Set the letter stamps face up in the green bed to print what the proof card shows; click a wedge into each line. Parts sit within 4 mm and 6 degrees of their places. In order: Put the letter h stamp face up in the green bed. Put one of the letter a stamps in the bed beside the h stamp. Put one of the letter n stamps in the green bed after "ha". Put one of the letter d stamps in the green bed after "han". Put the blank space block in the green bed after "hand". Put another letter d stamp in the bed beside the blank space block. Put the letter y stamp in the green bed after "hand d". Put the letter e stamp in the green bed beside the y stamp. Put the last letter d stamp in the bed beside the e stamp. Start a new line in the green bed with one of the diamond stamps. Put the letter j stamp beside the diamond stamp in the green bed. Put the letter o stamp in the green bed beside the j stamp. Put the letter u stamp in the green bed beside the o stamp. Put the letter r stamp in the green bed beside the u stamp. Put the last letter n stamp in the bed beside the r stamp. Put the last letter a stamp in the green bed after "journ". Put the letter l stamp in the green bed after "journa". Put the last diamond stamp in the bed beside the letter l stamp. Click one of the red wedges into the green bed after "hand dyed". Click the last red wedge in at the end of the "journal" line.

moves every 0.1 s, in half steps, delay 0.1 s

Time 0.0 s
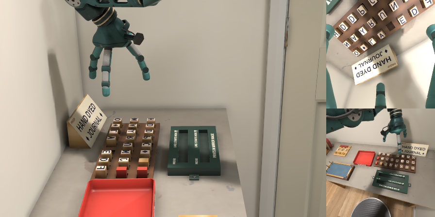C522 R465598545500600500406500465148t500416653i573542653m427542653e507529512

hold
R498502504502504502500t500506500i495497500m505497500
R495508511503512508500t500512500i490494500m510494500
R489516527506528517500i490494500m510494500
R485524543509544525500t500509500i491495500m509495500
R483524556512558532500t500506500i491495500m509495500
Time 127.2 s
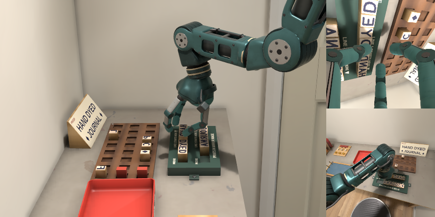C522 R503630540459590514420457541035t500474652i522513653m477513652e563567496

R441500525485582510500
R441502523483582508500
R441502523481582508500
R441502525483584506500
R440502527483584504500
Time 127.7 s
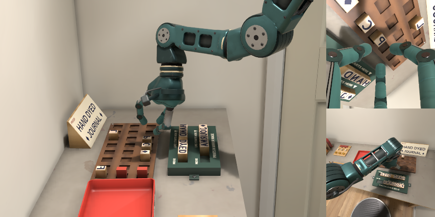C522 R487630547468590529474463589035t500474652i522513653m477513652e552561504

R441502525486582502500
R445502522488576501500
R454502519492566499500
R466502514494548497500
R479502510496530498500
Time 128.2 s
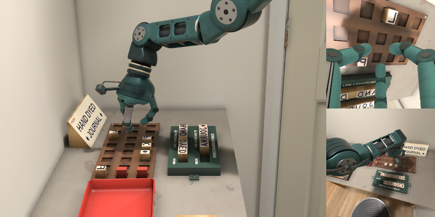C522 R474631553490594534536472589035t500474652i522513653m477513652e537549512

R491502505498514498500
R498502500500504500500
hold
R502500498
hold
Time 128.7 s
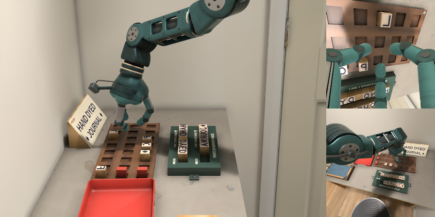C522 R472631554494594533545473585035t500474652i522513653m477513652e531542515

hold
hold
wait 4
R502498500
Re509520493
R500498500e513538489
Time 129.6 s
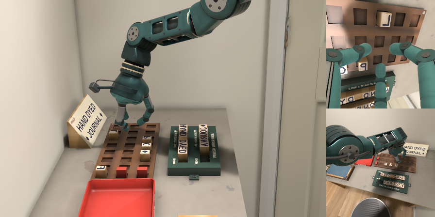C522 R472631554494594533544473585035t500474652i522513653m477513652e532543515

Re515550488
Re515554488
R500500498e513550489
Re509544493
Re507536495
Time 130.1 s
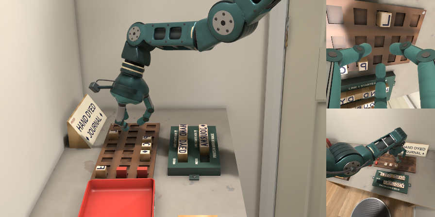C522 R472631554494594533544473585035t500474652i522513653m477513652e535554512

R500502500
hold
R500500500
hold
hold
hold
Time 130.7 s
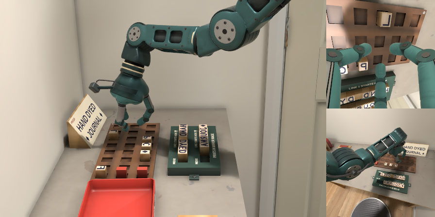C522 R472631554494594533544473585035t500474652i522513653m477513652e536559512

R494502503502510502500
R485502506505522507500
R473500511510538515500
R462502514514550522500
R456506515515556526500
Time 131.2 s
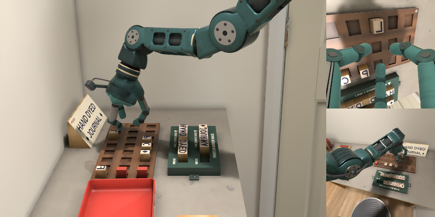C522 R468631556495592539562473573035t500474652i522513653m477513652e536559510

R458510515515556526500e488506483
R468514512512544521500
R479518508508526515500
R489514505505512509500
hold
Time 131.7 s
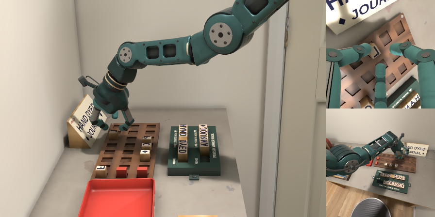C522 R460635559496587550589480542035t500474652i522513653m477513652e533559507

hold
hold
R498510500
R496522502500502500500
R498524502
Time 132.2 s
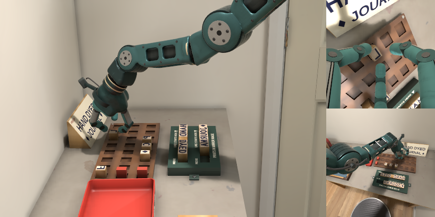C522 R459636559495586550589481541035t500474652i522513653m477513652e532558507

R500518500t500502500i497499500m502499500
R500510500t500507500i493496500m507496500
R500506500t500511500i490495500m510494500
R500502500t500501500i497498499m502499499
Rt500503498i495497497m505497497
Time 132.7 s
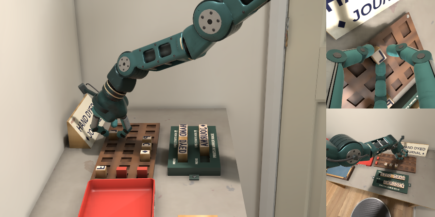C522 R459640559496586550589481541024t500480653i516509653m481511653e527553510

Rm506496496
R500498500t500507498i495497498m508495497
R500486500
R502472498
R511458493
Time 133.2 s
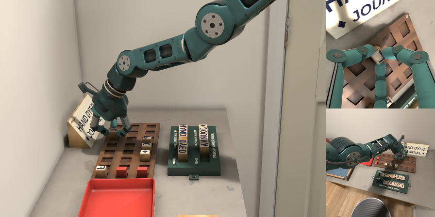C522 R459639559496586550589481541020t500479652i511506650m482511652e528555509

R521452488
R543464477
R562478467
R582492455
R592496450
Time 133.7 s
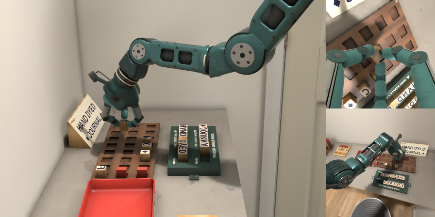C522 R470630553495586550589481541019t500480653i510506650m481511652e543569501

R599500447
R597500447
R597500447
R597500447
R597500447
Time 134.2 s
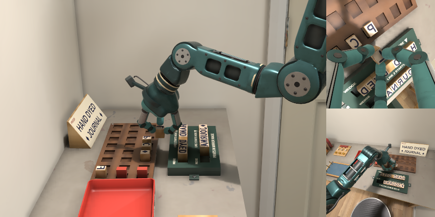C522 R495630539495586550589481541019t500480653i510506650m481511652e568581486

R595500446
R588502452
R575502458
R556506470
R535512480
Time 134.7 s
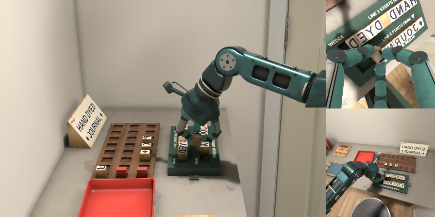C522 R518630527495586550589481541019t500480653i510506650m481511652e592582473

R517518492
R504520496
R500514500
hold
hold
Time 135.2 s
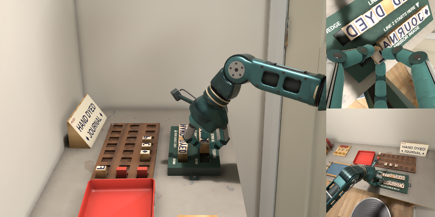C522 R521633525496586550589481541019t500480653i510506650m481511652e597581470

hold
R496506504500498484500
R491512507499496470500
R489512507499498472500
R492510503500500484500
R496508502500500500500
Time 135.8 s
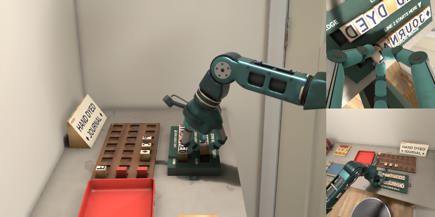C522 R520635526508586550585468542019t500480653i510506650m481511652e590582475

R500504500501500512500
R508506499501500522500
R510510501501500528500
R508510503501500522500
R503508506501500512500t500504498m506497498
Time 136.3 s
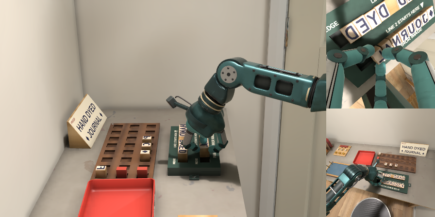C522 R521637526499586550588477542019t500480653i510506650m481511653e594581472

R501506506t500501499m502499499
R501504506t500499500m499500500
Rt500499500i501501500m499501500
Rt500498500i502501500m498501500
Rt500498500i503502500m498501500
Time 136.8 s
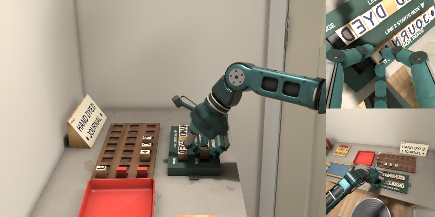C522 R521639528494586551589482542021t500478653i510506650m480512653e596581470

R500496500t500496500i507504501m496502500
R500484500i509505502m498501500
R498472500i508505503
R490470499i506503502m501500500
R478476499
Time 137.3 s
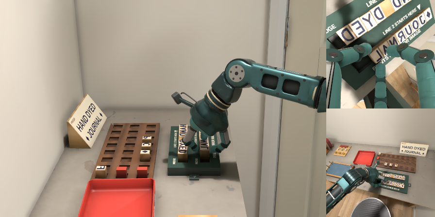C522 R521636528494586551589482542033t500474653i519511651m477513653e596581470

R458484499500500498500
R440488499500502496500i501501500
R424494499499502494500
R414498498499502494500
R410500496499502494500
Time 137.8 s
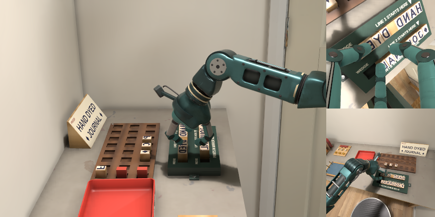C522 R509631527497586551589479541035t500474653i522513652m477513653e586582477

R412500496
R420502497498500496500
R432508498498500496500
R450514498
R468520498
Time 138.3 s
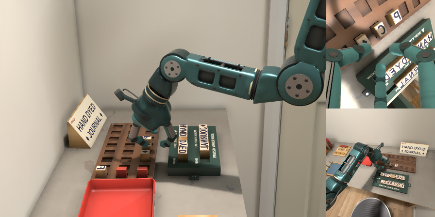C522 R488632527502586550588475540035t500474653i522513652m478513653e565580484

R486514500500500500500
R496504500
hold
hold
R498512500
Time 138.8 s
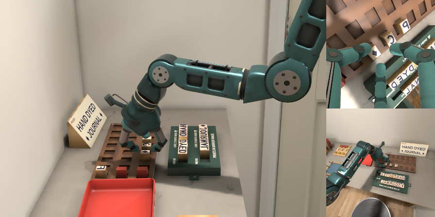C522 R483635526502586550588475540035t500474653i522513652m478513653e561579485

R498522502
R498522500
R500518500t500504500i498499500m503498500
R500512500t500509500i493496500m508495500
R500508500t500505500i497498500m503498499
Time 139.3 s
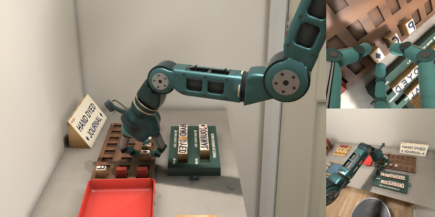C522 R483639526502587550588475540034t500475653i522513652m478513653e560579485

Rt500504498i494497498m507496497
Rt500504497i495497497m508496496
Rt500506497i493496497m509495496
R500498500t500507498
R500486500m507496497
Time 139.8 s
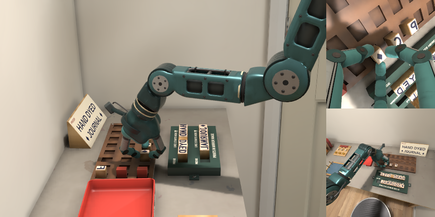C522 R483640527502587550588475540022t500479652i514508650m482510652e560579485

R502472500t500506498i499500500
R510458499
R523452497
R541462493500502500500
R560480489
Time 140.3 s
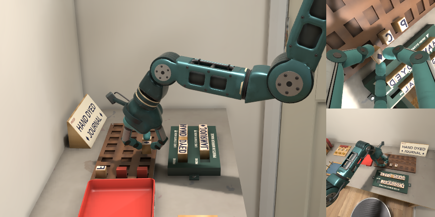C522 R485632526502587550588475540020t500479653i511506649m482510652e563579484

R576494487
R586498488
R590500486
R588500486
R580500487
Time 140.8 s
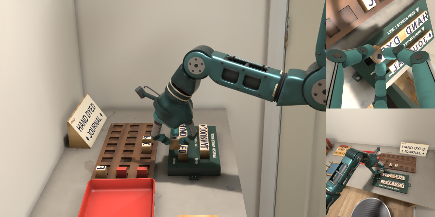C522 R504630523502587550589475540020t500479653i511506649m482510652e581582479

R568502490
R549508492
R531514495
R514518498
R506518499
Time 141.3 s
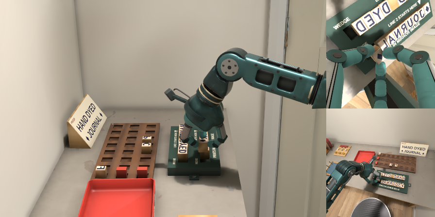C522 R520631520502587550589475539020t500479653i511506649m482510652e595581473

R500512500
hold
hold
hold
R496508504502500484500
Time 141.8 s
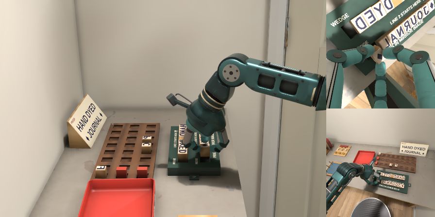C522 R521633520502587550588475539020t500479653i511506649m482510652e596581473

R491514507504500468500
R491514507501500472500
R493510505500500484500
R498508502500500498500
R500504500501500510500
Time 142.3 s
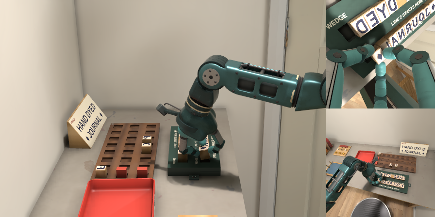C522 R519636522518584551583459539020t500479653i511506649m482510652e587582477

R506506499501500522500
R510508501501500528500t500505498m505496498
R509508505501500522500t500502499m502499499
R505508509501500512500t500499500m499500500
R501506506t500498500i501501500
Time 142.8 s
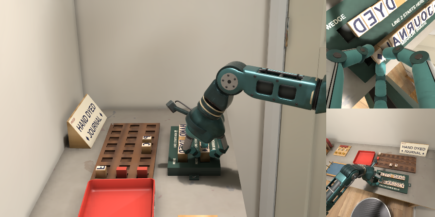C522 R521638522503585552588474539021t500479653i511506649m481511653e595581473

Rt500498500i502501500m499501500
Rt500498500i503502500m498501500
R500498500t500497500i504502501m497502500
R500484500i505503501
R498470500i506503502m499501500
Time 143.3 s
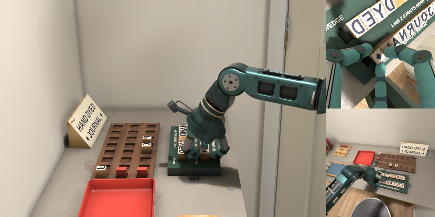C522 R521638523502585552589475539028t500475653i514508650m478512653e596581472

R491468495i506503502
R477476489i505503502
R458482483
R438488475
R421494467498500500500
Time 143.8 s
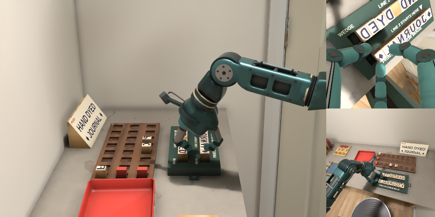C522 R515632520502585552589475539034t500474653i521512652m478513653e593582474

R414498462
R410500462498500500500
R410500462498498500500
R418504464
R431508470
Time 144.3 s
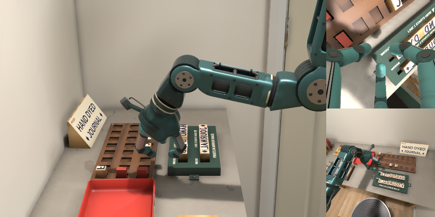C522 R492631510502586551588474539035t500474653i522512652m478513653e574582479

R450514478498500502500
R469520486
R485514494
hold
hold
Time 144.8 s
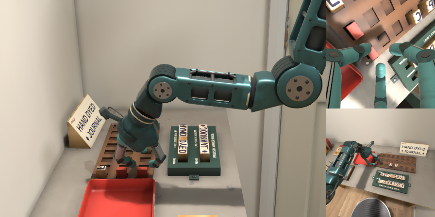C522 R482635506502586550588475539035t500474653i522512652m478513653e563580479

hold
R498512500498502500500
R496522500
R496522500500502500500
R500516500t500504500i498499500m503498500
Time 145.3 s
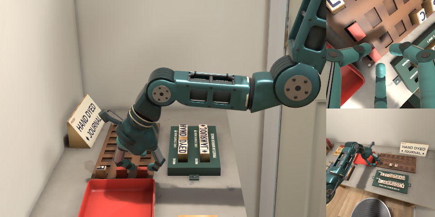C522 R482637506502587550589475539035t500474653i522512652m478513653e562580480

R500512500t500509500i493496500m508496500
R502508500t500503499i498499499m502499499
Rt500505498i494496498m507496497
Rt500505497i494497497m508496496
hold
